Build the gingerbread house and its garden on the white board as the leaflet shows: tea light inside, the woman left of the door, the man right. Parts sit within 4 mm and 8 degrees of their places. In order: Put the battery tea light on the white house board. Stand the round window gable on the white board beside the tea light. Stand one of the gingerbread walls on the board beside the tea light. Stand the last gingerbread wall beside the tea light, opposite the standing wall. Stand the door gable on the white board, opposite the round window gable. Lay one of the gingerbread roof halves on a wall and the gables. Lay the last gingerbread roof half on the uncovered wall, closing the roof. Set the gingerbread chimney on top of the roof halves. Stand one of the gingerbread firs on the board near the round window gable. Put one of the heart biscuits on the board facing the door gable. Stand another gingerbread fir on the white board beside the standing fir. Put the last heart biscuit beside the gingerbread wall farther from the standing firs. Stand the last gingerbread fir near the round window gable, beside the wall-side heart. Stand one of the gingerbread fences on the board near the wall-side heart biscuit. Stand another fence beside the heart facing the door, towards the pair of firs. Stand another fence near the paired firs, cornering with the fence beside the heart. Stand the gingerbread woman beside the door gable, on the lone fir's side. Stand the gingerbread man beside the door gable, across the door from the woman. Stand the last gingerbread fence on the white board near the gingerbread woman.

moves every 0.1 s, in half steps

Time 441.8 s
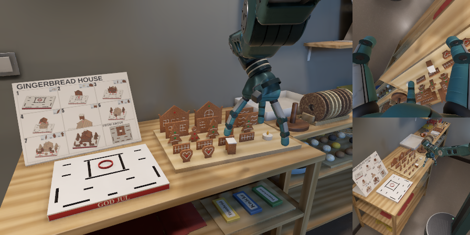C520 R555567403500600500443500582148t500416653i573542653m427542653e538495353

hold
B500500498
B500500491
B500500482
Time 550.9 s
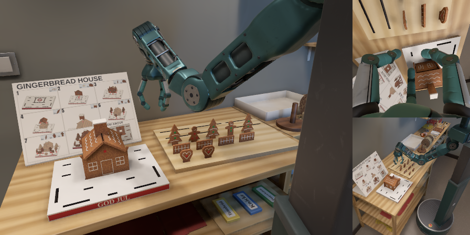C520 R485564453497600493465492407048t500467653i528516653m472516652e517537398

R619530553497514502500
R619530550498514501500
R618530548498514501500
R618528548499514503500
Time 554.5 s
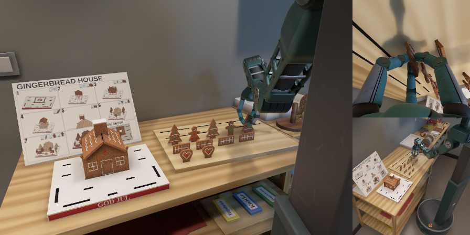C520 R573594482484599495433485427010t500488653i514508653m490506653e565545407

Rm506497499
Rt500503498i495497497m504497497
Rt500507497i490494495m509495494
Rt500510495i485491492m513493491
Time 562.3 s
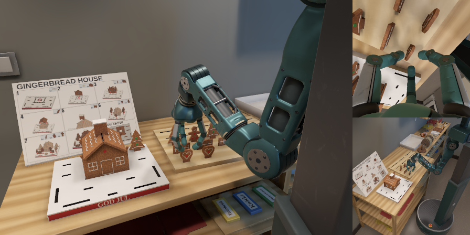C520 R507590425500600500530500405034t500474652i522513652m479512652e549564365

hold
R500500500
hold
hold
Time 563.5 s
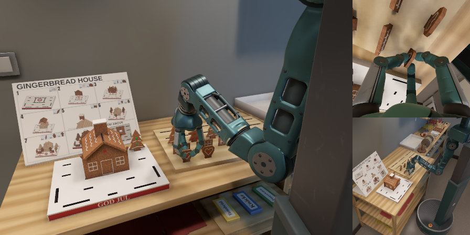C520 R507596425501600501530500405015t500485653i514508653m486508652e551565362

Rt500505500i495497500m504498500
Rt500500499i495497500m504498500
Ri494497500m500500499
Rt500504498i497498498m503498498
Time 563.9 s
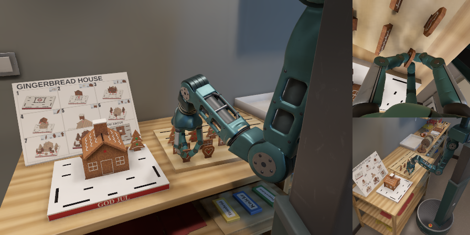C520 R507596425500600501530501405011t500485652i510506654m488507652e551565362

Rt500510497i494496496m507496497
Rt500513495i490494493m512493494
Rt500514494i488493492m513492493
Ri488493492m511493493
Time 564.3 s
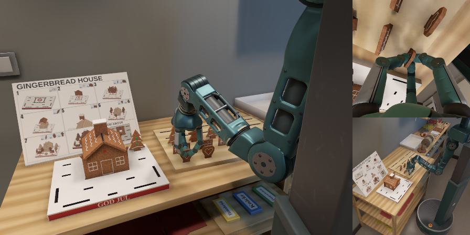C520 R507596425500600501530501405006t500487653i509505652m491505651e551565362

R500496500t500513494i489493493m510494494
R500474500i490493494m509494494
R499454498i491493494m509494494
R490456488i491493494m509493494
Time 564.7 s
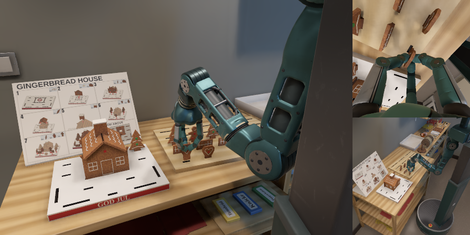C520 R507589425500600501530501405005t500487653i508505651m492505651e550564363

R478470469499500498500i491493494m508493494
R457484440499498498500i492493494m508493494
R438494414499496498500i492493494m508493494
R425498408i489493493m510494494
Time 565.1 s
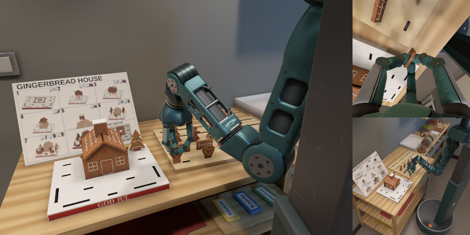C520 R497587411502600501532500405005t500487653i508505651m492505651e547564361

R415498414500496500500
R402498427501496502500
R391498437504498502500
R387494442505498504500
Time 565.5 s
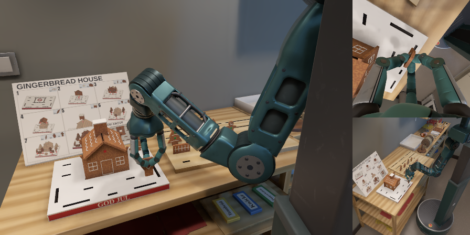C520 R476586395501600504534503406005t500486653i508505651m492505651e538562359

R388494443505496504500
R399498446503496505500
R419504452503496505500
R453512471
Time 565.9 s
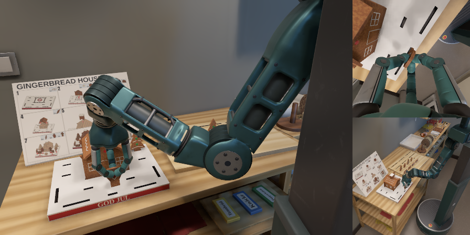C520 R456586384498600507536507407005t500486653i508505651m492505651e524558356

R484516489
R499514498
R501510502
hold
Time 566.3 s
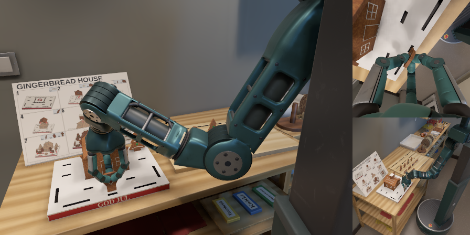C520 R455589383498600506536507407005t500486653i508505651m492505651e523557356

R500502500
hold
hold
hold
R500504500503500501500
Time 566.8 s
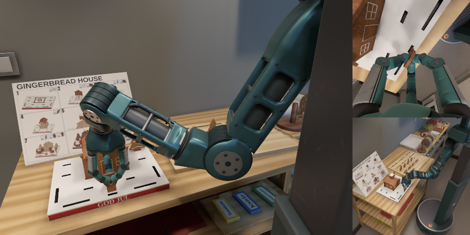C520 R455589383497600507536507407005t500486653i508505651m492505651e524557356

R500510500507502500500
R500512500
R500510500
R500510500
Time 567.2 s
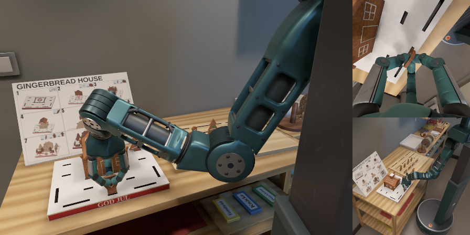C520 R455591383498600510536510407005t500486653i508505651m492505651e524558355

R500512500
R500510500
R500510500
R502510499
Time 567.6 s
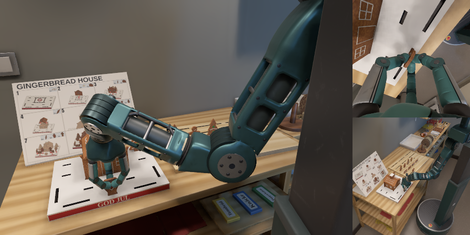C520 R455594383498600510536510407005t500486653i508505651m492505651e525558355

R502512499
R500508500
hold
hold
Rt500512494i491494495m508494495
